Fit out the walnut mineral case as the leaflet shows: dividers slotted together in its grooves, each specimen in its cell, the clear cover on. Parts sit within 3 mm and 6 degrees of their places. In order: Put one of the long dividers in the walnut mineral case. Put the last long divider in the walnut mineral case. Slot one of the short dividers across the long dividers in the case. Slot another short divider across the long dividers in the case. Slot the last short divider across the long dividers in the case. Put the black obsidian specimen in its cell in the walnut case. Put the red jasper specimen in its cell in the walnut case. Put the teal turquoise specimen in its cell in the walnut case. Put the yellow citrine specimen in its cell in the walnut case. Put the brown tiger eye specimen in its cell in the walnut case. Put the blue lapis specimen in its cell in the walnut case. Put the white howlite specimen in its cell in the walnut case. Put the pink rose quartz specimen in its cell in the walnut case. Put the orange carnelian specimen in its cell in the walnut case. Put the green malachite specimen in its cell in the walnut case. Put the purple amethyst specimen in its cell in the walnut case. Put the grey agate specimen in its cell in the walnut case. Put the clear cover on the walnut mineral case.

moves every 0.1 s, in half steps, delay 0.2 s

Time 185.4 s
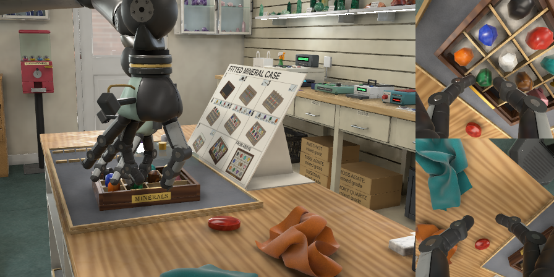C512 R479550414499600500412499548031t500475645i523603629m500524646r477603629e454461350 L464565483496600491548509587031t500525645i523397629m500476648r477397629e428467548

L487490599500548500500m500501500
L486498607500552500500
L484498609500554500500
L486498607502554501500e463474545
L486498607502554501500e464474538
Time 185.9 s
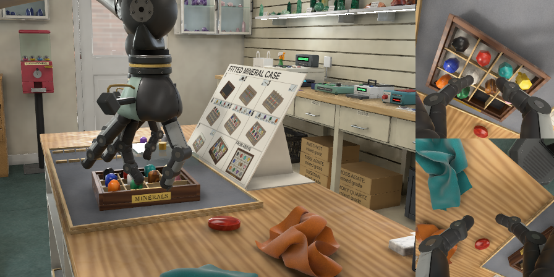C512 R479549415499600500412499548031t500475645i523603629m500524646r477603629e454461349 L461562506494600494578509562032t500525645i523397629m500476647r477397629e418460563

L486498607500554500500e461476538
L486498607500554500500e462482536
L486498610500556500500e463488535
L486498610500556500500e462502539
L486500610501556498500e462508539
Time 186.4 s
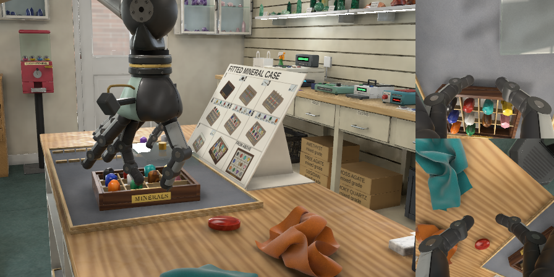C512 R479549414499600500412499548031t500475645i523603629m500524646r477603629e454461349 L458562539492600498599508509031t500525645i523397629m500476647r477397629e407454574

L484502609501556498500e462516539
L486502607501554498500e464512533
L486504607500554500500e468512528
L487504606500556500500e469516527
L486506607503556500500e472524526
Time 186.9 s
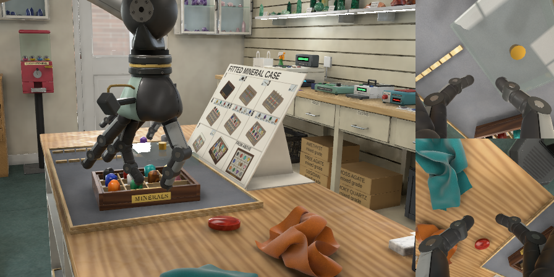C512 R479549415499600500412499548031t500475645i523603629m500524646r477603629e454461349 L455562566493600502593508463031t500525645i523397629m500476647r477397629e395457585

L486506603503552500500e472520524
L487504596500550500500e478518519
L490504573500538500500e485520513
L493502545501524498500e491514508
L497498520
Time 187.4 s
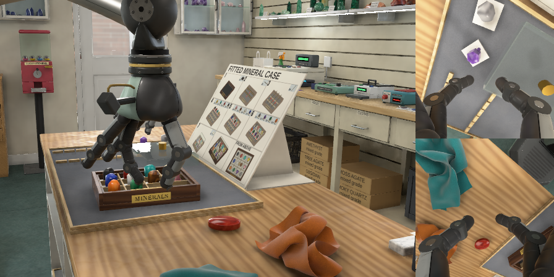C512 R479549415499600500412499548031t500475645i523603629m500524646r477603629e454461349 L452564595495600506565508424031t500525645i523397629m500476647r477397629e387462592

hold
hold
hold
hold
hold
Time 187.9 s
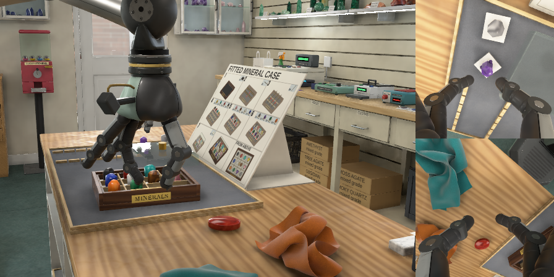C512 R479549415499600500412499548031t500475645i523603629m500524646r477603629e454461349 L452564599496600507559508420031t500525645i523397629m500476647r477397629e386462592

L497500498
L498500496
hold
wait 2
L497512500500502500500t500502501m500498500
L497526500
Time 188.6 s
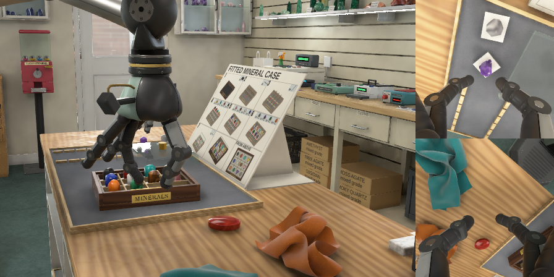C512 R479549415499600500412499548031t500475645i523603629m500524646r477603629e454461349 L452564598496600507559508420031t500525645i523397629m500476647r477397629e387462592

L498534499t500502500
L500534500
L498528499e510528500
L497518500e502528504
hold
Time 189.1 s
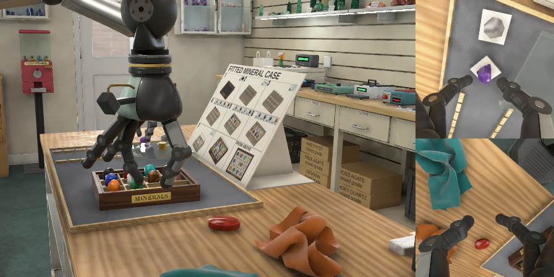C512 R479549415499600500412499548031t500475645i523603629m500524646r477603629e454461349 L453573598495600507558508419035t500527645i523397629m500474647r477397629e388468592

hold
hold
hold
Lt500490500m500511500
L498500499
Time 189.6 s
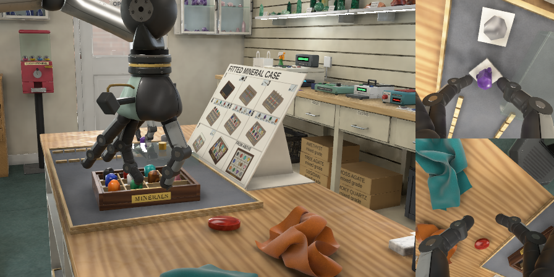C512 R479549415499600500412499548031t500475645i523603629m500524646r477603629e454461349 L452574598496600507558508419035t500528645i523397629m500474647r477397629e388469593

Lt500492500m500511499
hold
Lt500497500m500506499
Lt500496500m500509499
Lt500494500m500511498
Lt500493499m500513496
Lt500492498m500515495
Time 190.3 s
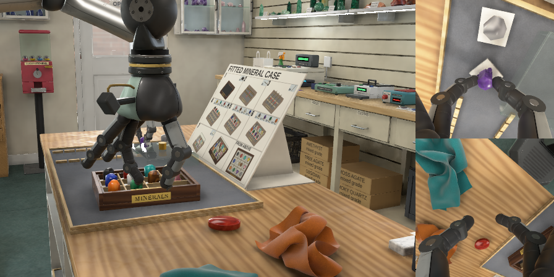C512 R479549415499600500412499548031t500475645i523603629m500524646r477603629e454461349 L452574598496600507558508419016t500519646i523397629m500485648r477397629e388469593

Lt500491496m500515493
hold
hold
L498484499
L499464494500498500500
L501444478500490500500
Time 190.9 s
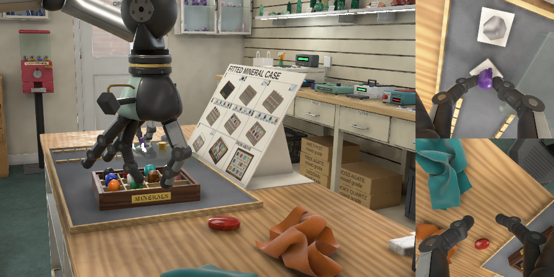C512 R479549415499600500412499548031t500475645i523603629m500524646r477603629e454461349 L452574598495600507558508419016t500519645i523397629m500485647r477397629e388469593

L504434458500478500500
L511440430500464500500
L518454408500452500500e536470472
L520474395499446502500e548472464
L522490393499444502500e549480462
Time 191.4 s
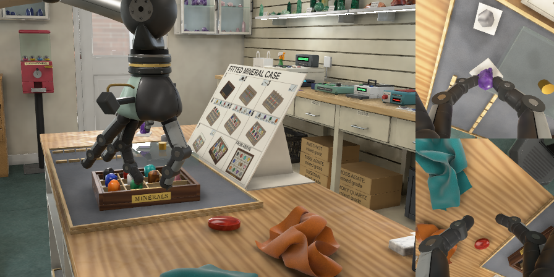C512 R479549415499600500412499548031t500475645i523603629m500524646r477603629e454461349 L454560587495600505574507433015t500519645i523397629m500486647r477397629e390462590

L519498393500444500500e551494463
L518498395500444500500e550494461
L518500395500444500500e551496456
L519498393500444500500e550506458
L519498393498444499500e547502455
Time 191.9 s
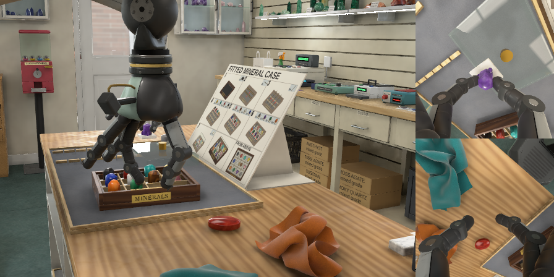C512 R479549415499600500412499548031t500475645i523603629m500524646r477603629e454461349 L460558557492600502598508480015t500519645i523397629m500486647r477397629e403458580

L520498395498442499500e546496450
L520498395498442499500e546506450
L519498393498444499500e545516451
L518498395499444502500e544504443
L519498396500444500500e542502439
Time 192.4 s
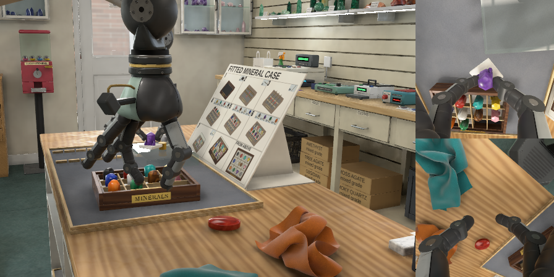C512 R479549414499600500412499548031t500475645i523603629m500524646r477603629e454461349 L466557527493600497594508533015t500519645i523397629m500486647r477397629e415459567

L520498395498444499500e539516442
L520500395498444499500e538524441
L518500401498446499500
L515502408498450499500e530516438
L510514435500464500500e521504446
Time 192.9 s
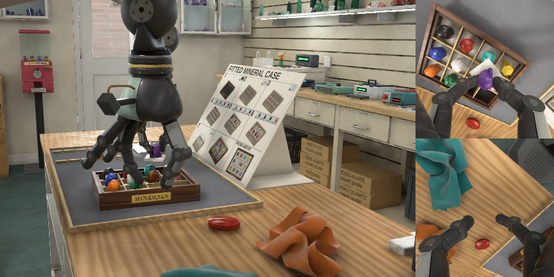C512 R479550414499600500412499548031t500475645i523603629m500524646r477603629e454461349 L472558497495600493564509576015t500519645i523397629m500486647r477397629e426463550

L505526461500478500500e515512464
L501528483500490497500e508518486
L497522498
L496512502
hold
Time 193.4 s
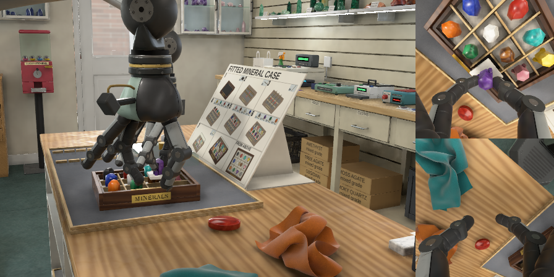C512 R479550414499600500412499548031t500475645i523603629m500524646r477603629e454461350 L475563484497600492544509589015t500519645i523397629m500486647r477397629e429466542

hold
hold
hold
hold
L496496505
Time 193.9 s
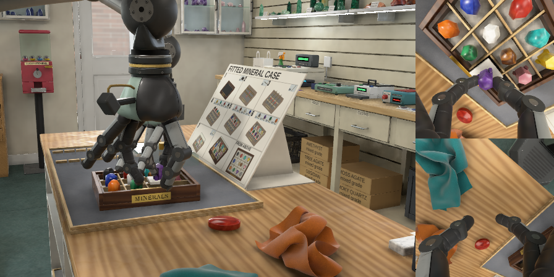C512 R479550414499600500412499548031t500475645i523603629m500524646r477603629e454461349 L475564484497600492544509589015t500519645i523397629m500486647r477397629e429466542

hold
hold
hold
L497504500500498500500
L494508501500494500500
L494512501
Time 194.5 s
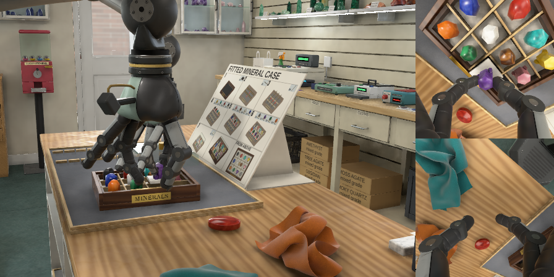C512 R479549414499600500412499548031t500475645i523603629m500524646r477603629e454461350 L475564484497600491544509589015t500519645i523397629m500486647r477397629e429466542

L496514502
L497516500
L497518500
L494520501t500498499m500501500
L496516499t500496499
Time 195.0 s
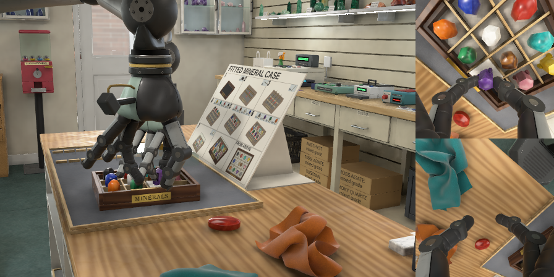C512 R479549414499600500412499548031t500475645i523603629m500524646r477603629e454461350 L475568484497600491541509591015t500520645i523397629m500487646r477397629e430469542

L497506500t500494498m500502499
Lt500492498m500505499
Lt500491497m500508497
Lm500510496
Lt500494498m500509497
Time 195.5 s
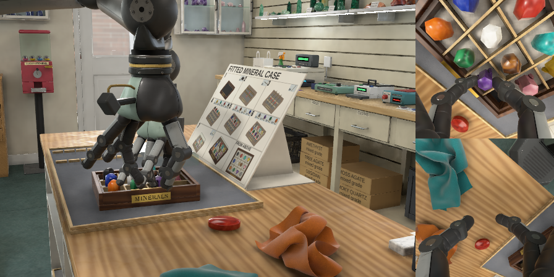C512 R479549414499600500412499548031t500475645i523603629m500524646r477603629e454461349 L474571484497600491542509591016t500518645i523397629m500484648r477397629e430471542

Lt500498499m500503499
Lt500501500m500499500
Lt500501500
Lt500501500m500499500
Lt500501500m500499500
L497494500t500504500m500497500
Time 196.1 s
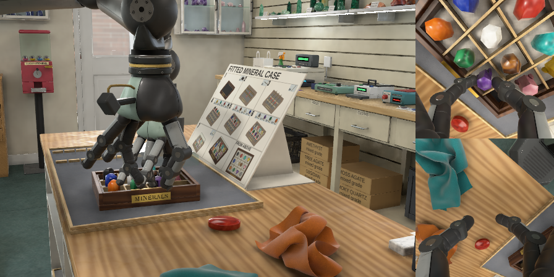C512 R479549414499600500412499548031t500475645i523603629m500524646r477603629e454461349 L474571484497600491542509590019t500519645i523397629m500482648r477397629e430471542

L496482502t500508500m500493500
L498470506500502500500t500507500m500494499
L497460523500508500500t500503500
L496456545500514500500m500499499
L492470572500522500500
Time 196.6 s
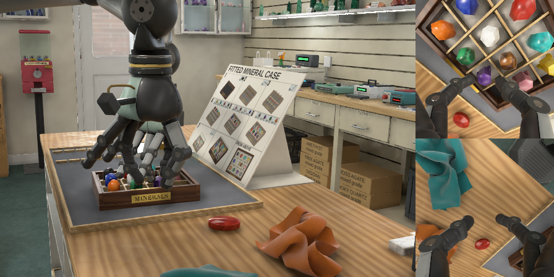C512 R479550414499600500412499548031t500475645i523603629m500524646r477603629e454461350 L474564487497600492545509589032t500526645i523397629m500476647r477397629e429467544

L489488593500530500500
L491498604499534502500e471478551
L492498605500534500500
L491498604500534500500
L489498603500534500500
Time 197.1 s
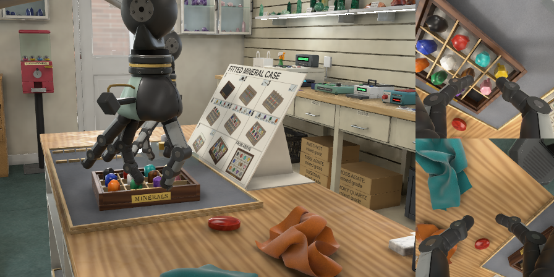C512 R479549415499600500412499548031t500475645i523603629m500524646r477603629e454461349 L473562511495600493567509574032t500526645i523397629m500476647r477397629e421460558

L492498602500534500500
L491498604500534500500
L490500605502534501500
L491498604502534501500e479502527
L492498602501534498500e479506527
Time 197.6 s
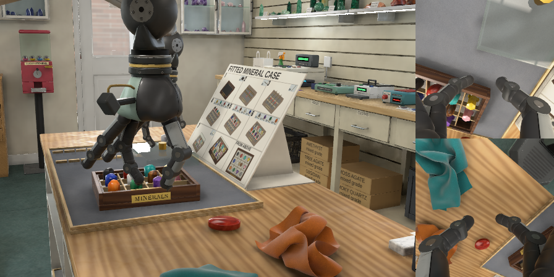C512 R479549415499600500412499548031t500475645i523603629m500524646r477603629e454461349 L471562540493600495587509548032t500526645i523397629m500476647r477397629e413457569

L491500604501534498500e481516528
L491500604500534500500
L491502604500534500500e488516519
L492502602501534498500e492516514
L491504604503534500500e495516509
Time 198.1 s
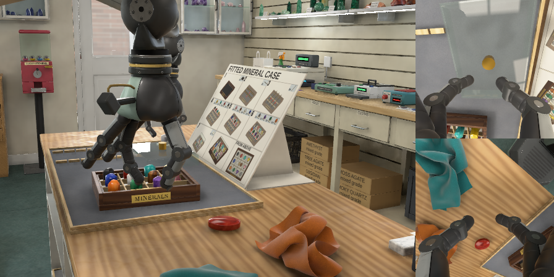C512 R479549415499600500412499548031t500475645i523603629m500524646r477603629e454461349 L470562568492600497598508518032t500526645i523397629m500476647r477397629e406460577

L492504602502534501500e501522506
L492504602500534500500
L490504601501534498500
L492502592501532498500e514528495
L495502569501524498500e515530494
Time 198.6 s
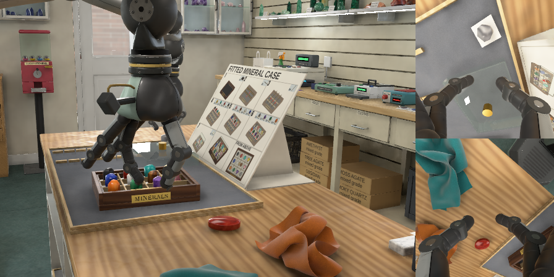C512 R479549415499600500412499548031t500475645i523603629m500524646r477603629e454461349 L468564600492600501598508482032t500526645i523397629m500476647r477397629e405464580

L496500542503514500500e515522491
L495498519
L498498503500502500500
hold
hold
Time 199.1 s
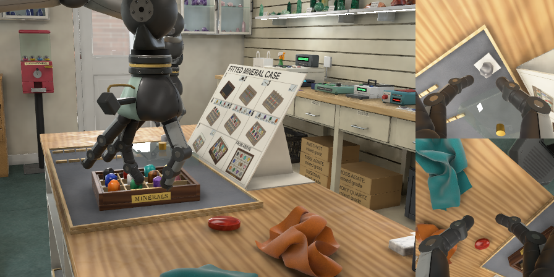C512 R479549415499600500412499548031t500475645i523603629m500524646r477603629e454461349 L468564608492600502596508473032t500526645i523397629m500476647r477397629e407468579

hold
hold
L497498498
hold
L497500498
L497500498
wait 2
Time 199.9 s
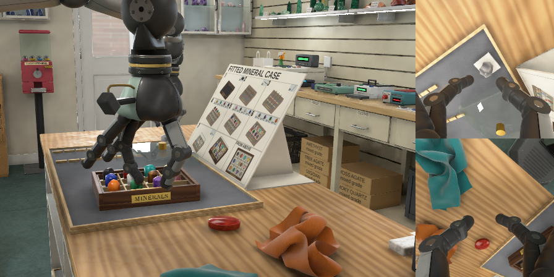C512 R479549415499600500412499548031t500475645i523603629m500524646r477603629e454461349 L468564607492600502596508473032t500526645i523397629m500476647r477397629e407468579

L496512499t500502500m500498500
L496526499
L496534499
L497534500e510536497
L497528500e508532499
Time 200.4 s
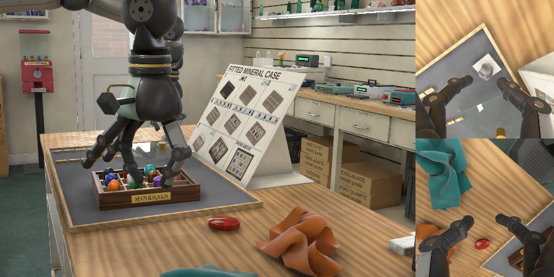C512 R479549415499600500412499548031t500475645i523603629m500524646r477603629e454461349 L468569607492600502596508473035t500527645i523397629m500474647r477397629e407471579

L496520499e508522496
L496508499
hold
hold
L498498499
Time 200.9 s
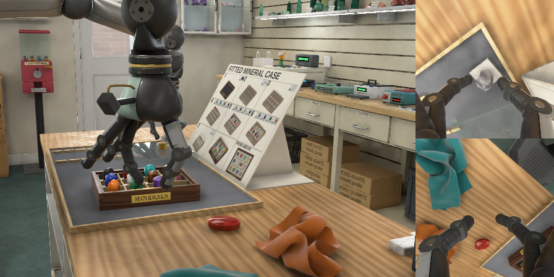C512 R479549415499600500412499548031t500475645i523603629m500524646r477603629e454461349 L468574608492600502596508473036t500528645i523397629m500474647r477397629e408475579

hold
hold
Lt500490500m500510500
hold
Lm500511500
Lm500507500
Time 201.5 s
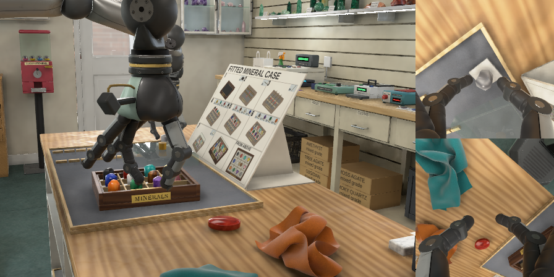C512 R479549415499600500412499548031t500475645i523603629m500524646r477603629e454461349 L468574608492600502596508473024t500522645i523397629m500480647r477397629e408475579

Lt500494499m500511499
Lt500492498m500514497
Lt500490496m500516495
Lt500488495m500518493
Lt500486494
Lt500485493
hold
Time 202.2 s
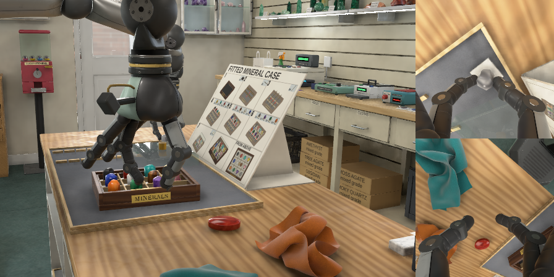C512 R479549415499600500412499548031t500475645i523603629m500524646r477603629e454461349 L468574608492600502596508473019t500520645i523397629m500483648r477397629e408475579

hold
L496484499
L496466495
L500446480500494500500
L503434460500486500500
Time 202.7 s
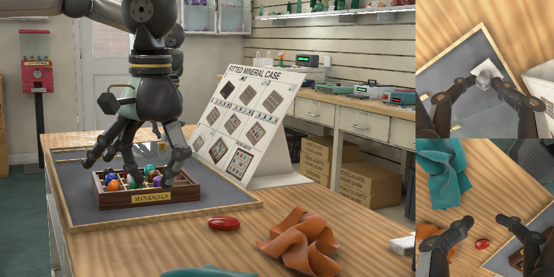C512 R479549415499600500412499548031t500475645i523603629m500524646r477603629e454461349 L468571607492600502596508473018t500518644i523397629m500482649r477397629e407473579

L507438432500478500500
L510454412500472500500
L511476400500468500500e506478489
L512492396500464500500e516484482
L514498397500464500500e521486476
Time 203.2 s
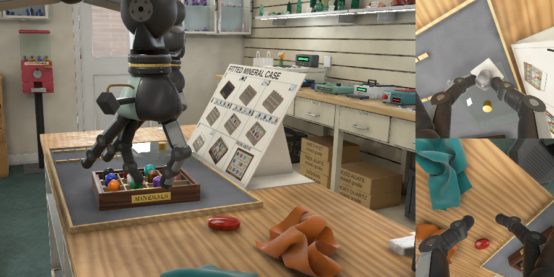C512 R479549415499600500412499548031t500475645i523603629m500524646r477603629e454461349 L471558588492600500600508495018t500518644i523397629m500482649r477397629e405464579

L514500397497466500500e524496475
L514498397497466500500e524494473
L512498399498466499500e526492469
L512498399500466500500
L512496399500466500500e530500465
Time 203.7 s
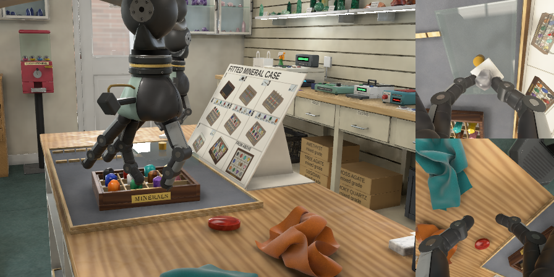C512 R479549415499600500412499548031t500475645i523603629m500524646r477603629e454461349 L475557557492600497595508531018t500518644i523397629m500482649r477397629e410461573

L511500400500466500500e530498460
L514498400498466499500e532504459
L512498399498466499500e533510457
L513498401498466499500e532504452
L512498399500464500500e533500444
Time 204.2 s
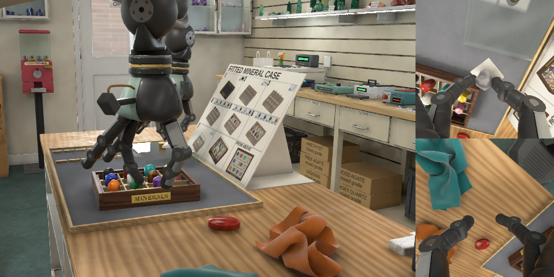C512 R479550414499600500412499548031t500475645i523603629m500524646r477603629e454461349 L479557531493600495582508557018t500518644i523397629m500482649r477397629e418461563

L512498399500466500500e533510444
L514498400498466499500e533514440
L513498401498466499500e530514438
L512500406498468499500e526502434
L510504415498470499500
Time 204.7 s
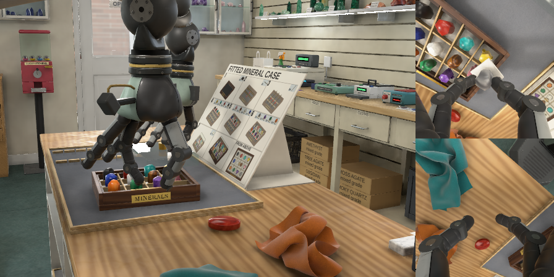C512 R479550414499600500412499548031t500475645i523603629m500524646r477603629e454461349 L483557502495600493559509580018t500518644i523397629m500482649r477397629e427463548

L508514438500478500500
L501528463500488500500
L498528486
L498522499
L498510503
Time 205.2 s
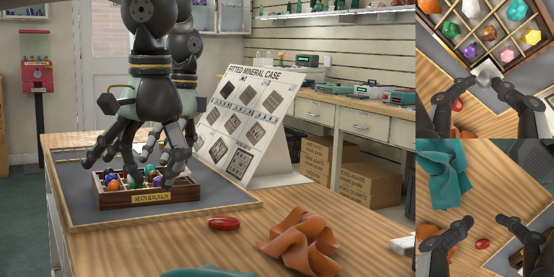C512 R479550414499600500412499548031t500475645i523603629m500524646r477603629e454461350 L486563487496600492544509589018t500518644i523397629m500482649r477397629e431467537

hold
hold
hold
hold
hold
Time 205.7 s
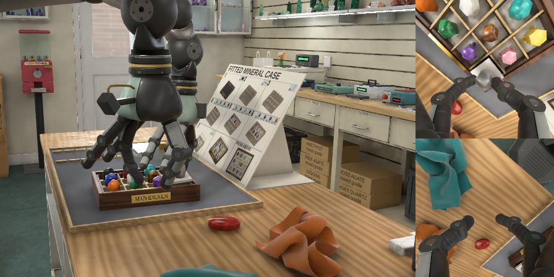C512 R479549414499600500412499548031t500475645i523603629m500524646r477603629e454461349 L486564487496600492544509589018t500518644i523397629m500482649r477397629e431468537

L498498503
hold
L496498502
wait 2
L496502502500498500500
L494506501
L494510501
L497512500
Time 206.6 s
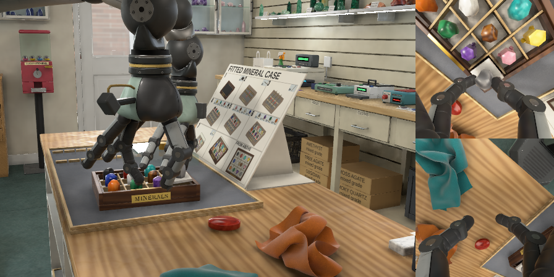C512 R479549414499600500412499548031t500475645i523603629m500524646r477603629e454461350 L485565488496600492544509590018t500518644i523397629m500482649r477397629e431468537

L497516500
L497518500
L497518500
L496514502
L496506502
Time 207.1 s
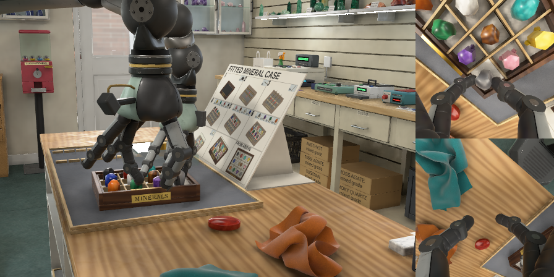C512 R479550414499600500412499548031t500475645i523603629m500524646r477603629e454461350 L485570487496600492544509590018t500518644i523397629m500482649r477397629e432471537

L496502502
hold
hold
Lt500500501m500510497
L496498502t500499500m500501500
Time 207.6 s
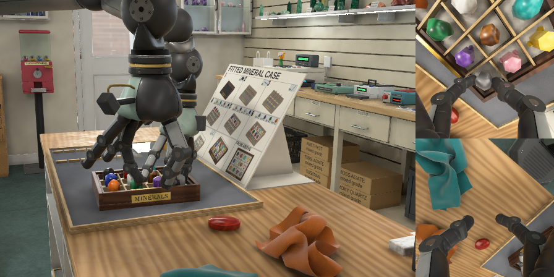C512 R479549414499600500412499548031t500475645i523603629m500524646r477603629e454461350 L485571488496600491544509590018t500518644i523397629m500482649r477397629e432472537

Lt500500499m500499500
L497498500t500499499
Lt500500499m500499500
L496496502t500501500m500499500
L496482502t500504499m500495499
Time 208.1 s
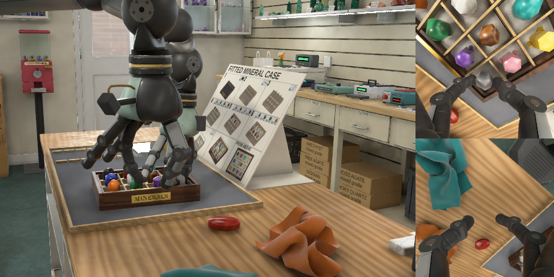C512 R479550414499600500412499548031t500475645i523603629m500524646r477603629e454461350 L485571487496600492544509590022t500520644i523397629m500480649r477397629e432472537

L495466506t500508500m500494498
L492458524500506500500m500496498
L486458545500512500500t500504501m500499499
L483472575501518498500t500500501e480468545
L477490596503524500500m500501500
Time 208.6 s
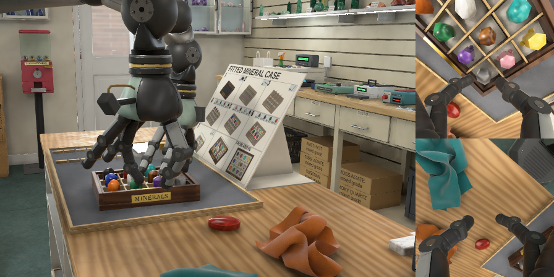C512 R479550414499600500412499548031t500475645i523603629m500524646r477603629e454461349 L484563493496600492548509588034t500527644i523397629m500475647r477397629e430466542

L475498605501528498500t500498500
L476498607501528498500
L474500609503528500500
L474498606503528500500
L475498605501528498500e463482548
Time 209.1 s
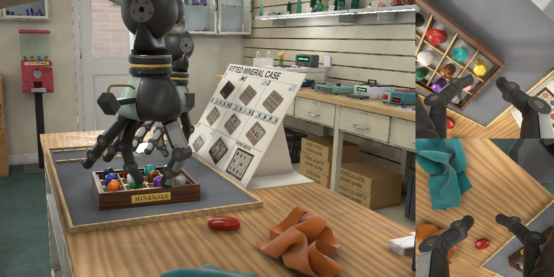C512 R479549415499600500412499548031t500475645i523603629m500524646r477603629e454461349 L479562518497600495566506575032t500526645i523397629m500476647r477397629e421461559

L474500606501528498500
L476502607501528498500
L475506605501526498500e465510546
L476508603501526498500e465518546
L477510596501524498500e468524541
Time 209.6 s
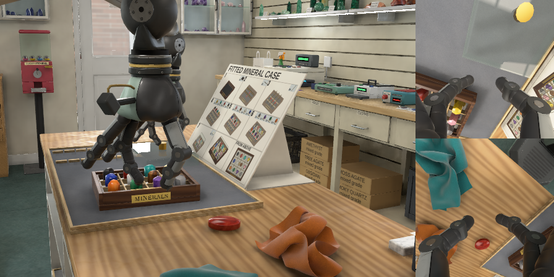C512 R479549414499600500412499548031t500475645i523603629m500524646r477603629e454461349 L474562547497600497584504554032t500526645i523397629m500476647r477397629e409458574

L482506572501518498500e475516529
L487502546501512498500e487506513
L493500520e498504503
L498498503
L498498499
